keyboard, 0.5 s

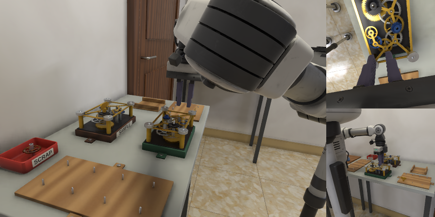R 74 182 594, -1 100 0, -96 -1 29, 20. Base. Camera 294, 2 33 94, 100 -6 0

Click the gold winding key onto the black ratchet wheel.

> d43 f21 w106
